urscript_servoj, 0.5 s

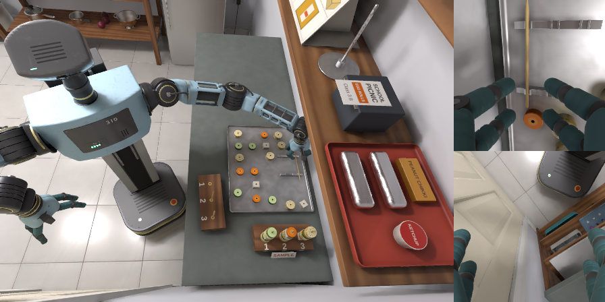R joints 143 70 -117 139 -61 93 133, 302 -218 274, 0 0 -100, -39 92 0, 112, tips 19 -66 131, 19 66 131, -19 66 131, -19 -66 131. L joints 36 70 -23 53 -119 80 -147, 436 699 87, 11 20 -97, -48 -84 -23, 28, tips 19 22 131, 19 -22 131, -19 -22 131, -19 22 131. Torso joints 737. Base. Camera 671 76 1027, -38 31 -87, 52 85 8
servoj([2.4960, 1.2175, -2.0347, 2.4173, -1.0633, 1.6298, 2.3126]) # right
rq_move(0) # right
set_thumb([0.019, -0.066, 0.131]) # right
set_index([0.019, 0.066, 0.131]) # right
set_middle([-0.019, 0.066, 0.131]) # right
set_ring([-0.019, -0.066, 0.131]) # right
servoj([0.6205, 1.2251, -0.4061, 0.9246, -2.0707, 1.3908, -2.5572]) # left
rq_move(192) # left
set_thumb([0.019, 0.022, 0.131]) # left
set_index([0.019, -0.022, 0.131]) # left
set_middle([-0.019, -0.022, 0.131]) # left
set_ring([-0.019, 0.022, 0.131]) # left
set_torso([0.737])
set_base([0.000, 0.000, 0.0000])

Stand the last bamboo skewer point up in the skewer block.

servoj([2.4969, 1.2205, -2.0346, 2.4188, -1.0635, 1.6313, 2.3121]) # right
servoj([0.6141, 1.2290, -0.4044, 0.9316, -2.0668, 1.3900, -2.5531]) # left
rq_move(193) # left
set_ring([-0.019, 0.021, 0.131]) # left
set_base([0.025, -0.014, 0.0056])
